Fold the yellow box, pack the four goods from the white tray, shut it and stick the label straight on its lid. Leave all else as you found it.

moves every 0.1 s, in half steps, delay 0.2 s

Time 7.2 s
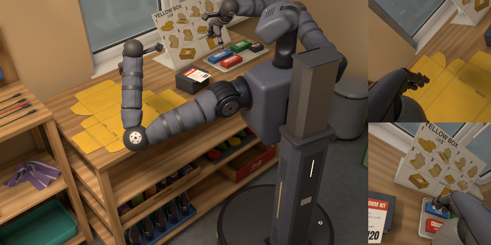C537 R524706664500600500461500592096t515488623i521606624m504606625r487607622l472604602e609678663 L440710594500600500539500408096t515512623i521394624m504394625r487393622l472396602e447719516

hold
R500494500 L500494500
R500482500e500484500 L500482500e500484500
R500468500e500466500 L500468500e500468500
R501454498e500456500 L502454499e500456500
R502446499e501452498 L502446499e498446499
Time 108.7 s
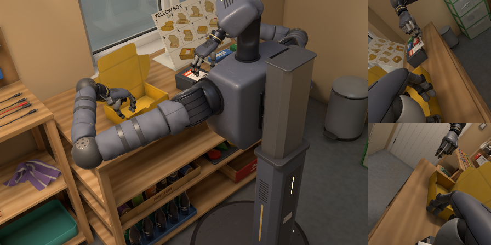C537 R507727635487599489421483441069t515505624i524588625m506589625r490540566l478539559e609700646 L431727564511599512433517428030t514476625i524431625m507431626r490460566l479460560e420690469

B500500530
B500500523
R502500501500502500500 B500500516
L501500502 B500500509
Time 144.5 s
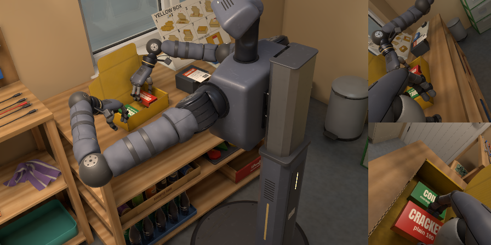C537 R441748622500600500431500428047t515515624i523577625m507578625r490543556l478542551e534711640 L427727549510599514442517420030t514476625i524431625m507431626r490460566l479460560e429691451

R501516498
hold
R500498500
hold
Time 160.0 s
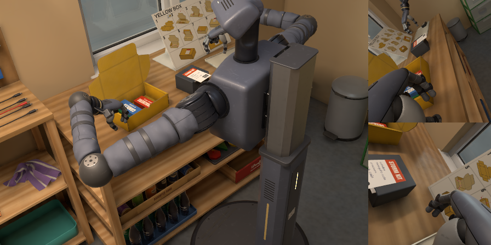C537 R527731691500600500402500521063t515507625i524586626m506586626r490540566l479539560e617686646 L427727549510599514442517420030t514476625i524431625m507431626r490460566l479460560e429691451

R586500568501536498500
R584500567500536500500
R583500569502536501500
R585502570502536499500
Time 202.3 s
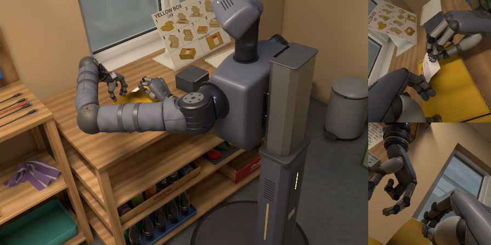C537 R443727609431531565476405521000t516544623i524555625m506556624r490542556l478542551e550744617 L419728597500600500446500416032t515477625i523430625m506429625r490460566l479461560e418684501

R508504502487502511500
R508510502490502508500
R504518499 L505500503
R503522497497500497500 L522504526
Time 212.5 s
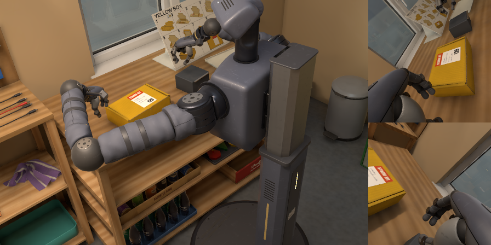C537 R484719647480598506407479531022t515528624i524565625m507565625r490540566l479539559e589709650 L409719563504599517478517404041t515481625i523425626m506425626r490460566l479461560e424682458

hold
hold
hold
hold
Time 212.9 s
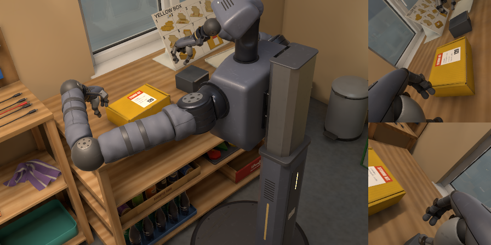C537 R484719647480598506407479531022t515528624i524565625m507565625r490540566l479539559e589709650 L409719563504599517478517404041t515481625i523425626m506425626r490460566l479461560e424682458

hold
hold
hold
hold
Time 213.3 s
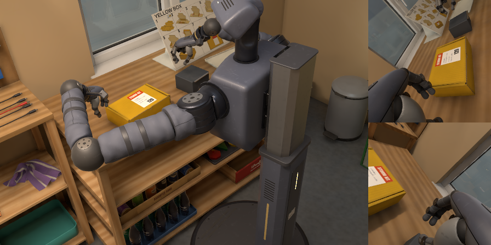C537 R484719647480598506407479531022t515528624i524565625m507565625r490540566l479539559e589709650 L409719563504599517478517404041t515481625i523425626m506425626r490460566l479461560e424682458

done
